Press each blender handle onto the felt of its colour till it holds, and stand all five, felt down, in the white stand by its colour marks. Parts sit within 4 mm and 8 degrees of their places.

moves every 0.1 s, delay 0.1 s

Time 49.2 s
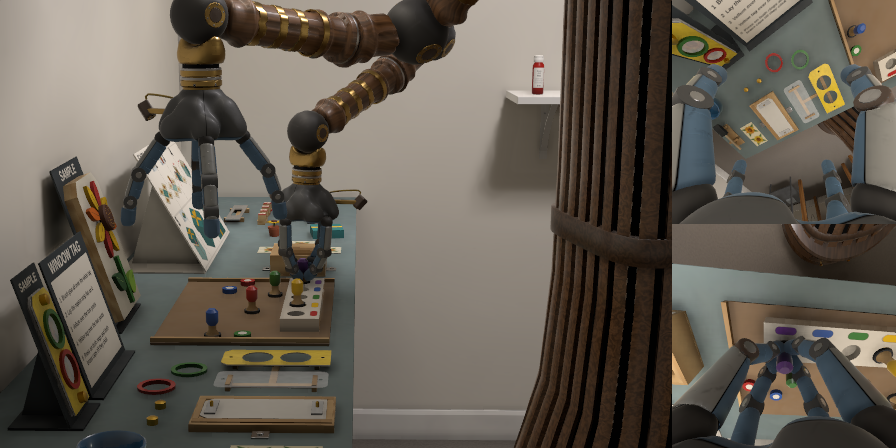C511 R485626764496600499434497425010t500487679i514500679m500516680r484500679e554511831 L453570627500600500480500598195t500610679i610500679m500390679r390500679e536506691

R501499499t500501500i499500500m500499500r501500500
Rt500499500i501500500m500501500r499500500
R501498500t500499500i501500500m500502500r499500500
Rt500498499i502500499m500502499r498500499
R502498499t500498499i503500499m500502499r498500499
R502498499t500491499i509500499m500507499r491500499
R501496499t500486500i513500501m500512500r487500500
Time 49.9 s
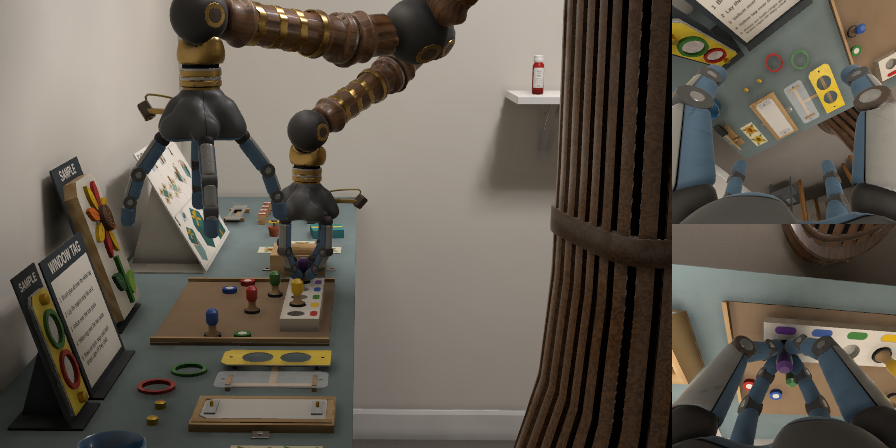C511 R485626764496600499434497425018t500482678i518500678m500520679r480500678e554511831 L453570627500600500480500598195t500610679i610500679m500390679r390500679e536506691

R501492500t500485500i515500501m500513500r486500500
R501487500r491500501
R501478499
R499472498
R487474495500502499500
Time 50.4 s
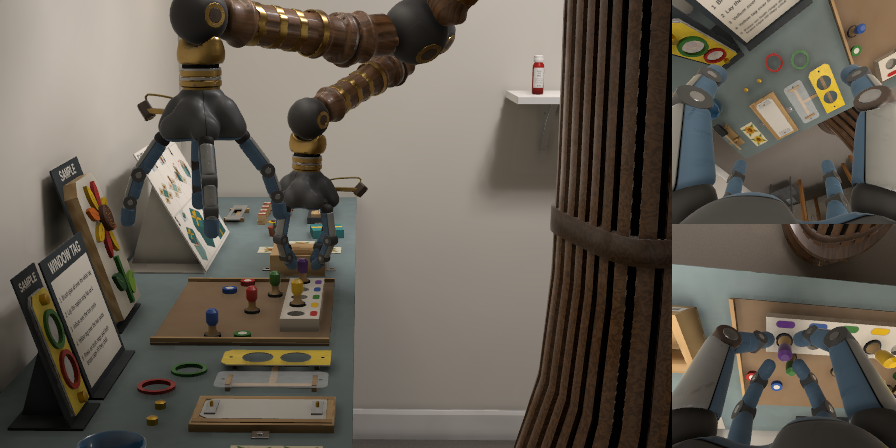C511 R485618764496600499434497425046t500467678i533500679m500532679r467500679e554508834 L453570627500600500480500598195t500610679i610500679m500390679r390500679e536506691

R475482492501504498500
R470494490501505497500
R472504491500505498500
R481509493500503499500
R490509497
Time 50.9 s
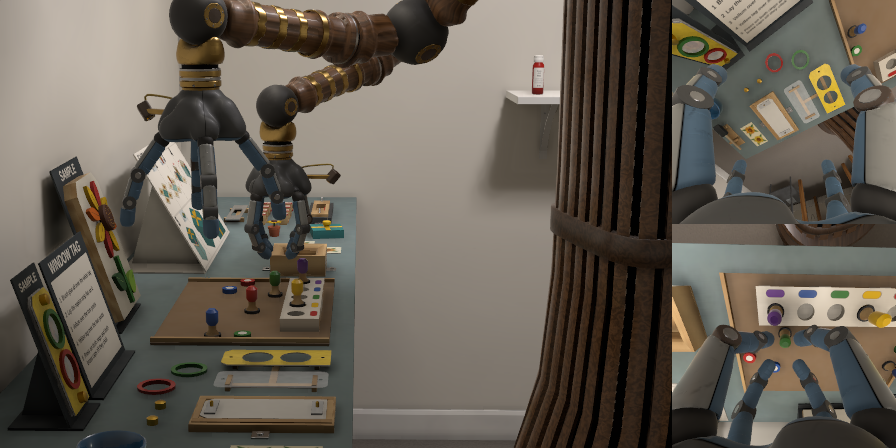C511 R472614760500600500429500430046t500467678i533500679m500533679r467500679e545510829 L453570627500600500480500598195t500610679i610500679m500390679r390500679e536506691

R496506498500501501500
R500504500
hold
hold
hold
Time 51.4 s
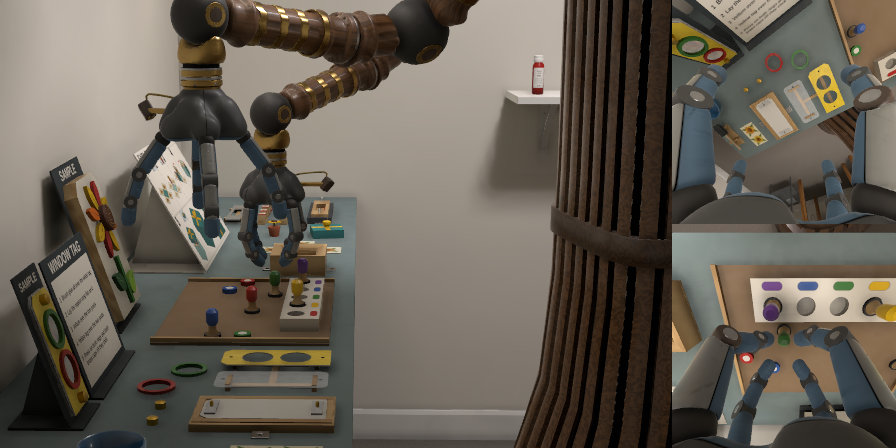C511 R470617759500600500428500431046t500467678i533500679m500533679r467500679e542512826 L454570627500600500480500598195t500610679i610500679m500390679r390500679e536506691

R501507499t500504500i495500500m500495500r505500500
R501515499
R501520500t500504500i495500500m500495500r505500500
R501521500t500504501i496500500m500496500r504500500
R501518499t500502499i496500498m500496498r504500498
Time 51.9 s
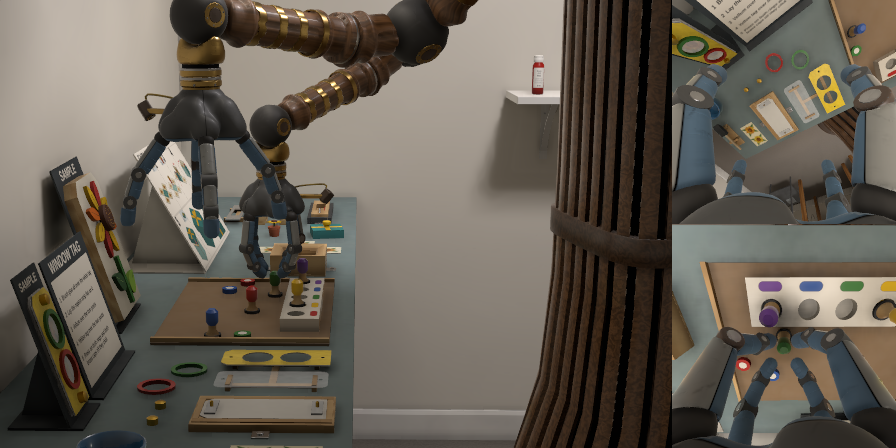C511 R470624759500600500428500431037t500472679i528500679m500528679r472500679e542514824 L453570627500600500480500598195t500610679i610500679m500390679r390500679e536506691

R501514499t500506498i490500496m500490496r510500496
R501509499t500502499i497500499m500497499r503500499
R501504499t500505498i494500497m500494497r507500497
Rt500508496i490500495m500490495r510500495
Rt500498501i502500501m500502501r498500501
